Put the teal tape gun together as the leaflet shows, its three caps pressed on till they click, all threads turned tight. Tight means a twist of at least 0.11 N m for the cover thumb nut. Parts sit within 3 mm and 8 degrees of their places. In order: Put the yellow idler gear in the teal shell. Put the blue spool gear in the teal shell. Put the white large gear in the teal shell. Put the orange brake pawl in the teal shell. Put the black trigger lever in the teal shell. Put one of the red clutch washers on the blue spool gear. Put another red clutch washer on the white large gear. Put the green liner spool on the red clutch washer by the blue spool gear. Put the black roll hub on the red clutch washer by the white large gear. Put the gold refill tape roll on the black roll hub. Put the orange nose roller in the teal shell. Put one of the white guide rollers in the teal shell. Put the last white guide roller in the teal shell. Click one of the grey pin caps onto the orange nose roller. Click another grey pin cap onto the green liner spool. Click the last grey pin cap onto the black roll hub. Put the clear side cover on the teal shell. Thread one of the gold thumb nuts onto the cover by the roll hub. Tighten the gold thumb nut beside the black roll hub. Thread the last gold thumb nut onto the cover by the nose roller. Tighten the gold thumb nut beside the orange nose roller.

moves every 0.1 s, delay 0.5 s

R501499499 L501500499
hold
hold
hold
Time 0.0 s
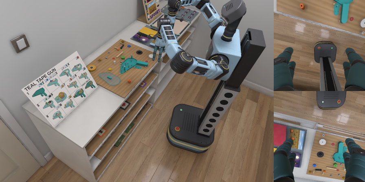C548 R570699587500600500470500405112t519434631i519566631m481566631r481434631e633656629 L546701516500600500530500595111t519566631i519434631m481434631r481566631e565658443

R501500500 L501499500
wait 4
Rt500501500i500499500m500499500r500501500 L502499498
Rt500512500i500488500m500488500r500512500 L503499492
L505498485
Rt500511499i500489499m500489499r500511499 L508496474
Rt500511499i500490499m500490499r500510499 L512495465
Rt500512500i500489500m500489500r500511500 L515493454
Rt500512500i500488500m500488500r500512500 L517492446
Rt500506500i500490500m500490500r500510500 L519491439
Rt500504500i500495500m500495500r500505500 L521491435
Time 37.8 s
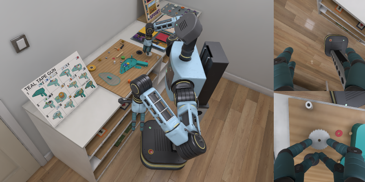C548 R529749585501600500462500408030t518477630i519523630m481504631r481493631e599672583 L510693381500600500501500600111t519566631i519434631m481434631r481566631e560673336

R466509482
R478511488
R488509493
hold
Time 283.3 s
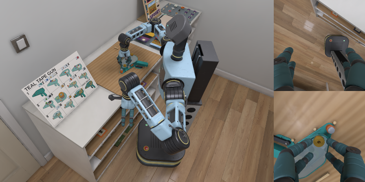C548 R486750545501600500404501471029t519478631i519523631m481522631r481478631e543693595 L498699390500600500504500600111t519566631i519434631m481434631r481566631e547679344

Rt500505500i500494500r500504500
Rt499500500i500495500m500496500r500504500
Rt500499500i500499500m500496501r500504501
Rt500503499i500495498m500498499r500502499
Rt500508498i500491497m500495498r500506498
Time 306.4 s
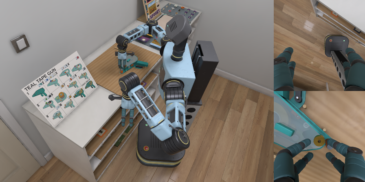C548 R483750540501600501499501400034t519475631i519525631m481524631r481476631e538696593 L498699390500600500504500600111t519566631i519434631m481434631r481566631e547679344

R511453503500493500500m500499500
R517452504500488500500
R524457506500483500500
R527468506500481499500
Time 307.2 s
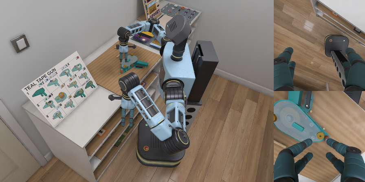C548 R487731541499600500509500400030t518477631i519523631m481523631r481476631e541691594 L498699390500600500504500600111t519566631i519434631m481434631r481566631e547679344

R505502501
R502501501500499500500
hold
hold
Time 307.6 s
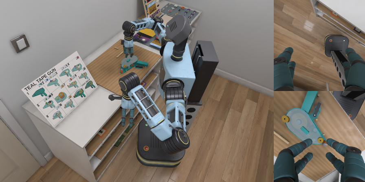C548 R495725543500600500529500404030t518477631i519523631m481523631r481476631e547689596 L498698390500600500504500600111t519566631i519434631m481434631r481566631e547679344

hold
hold
hold
hold
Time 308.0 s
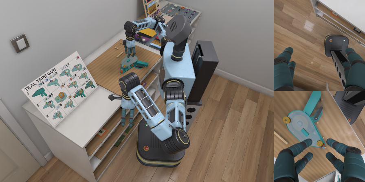C548 R497725544500600500533500406030t518477631i519523631m481523631r481476631e549689596 L498699390500600500504500600111t519566631i519434631m481434631r481566631e547679344

hold
hold
hold
hold
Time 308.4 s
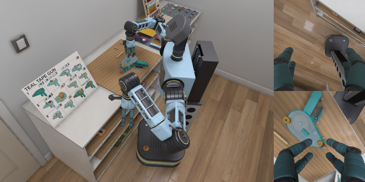C548 R497725544500600500533500406030t518477631i519523631m481523631r481476631e549689596 L498698390500600500504500600111t519566631i519434631m481434631r481566631e547679344

hold
hold
hold
hold
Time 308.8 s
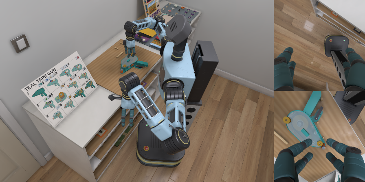C548 R497725544500600500533500406030t518477631i519523631m481523631r481476631e549689596 L498698390500600500504500600111t519566631i519434631m481434631r481566631e547679344

done
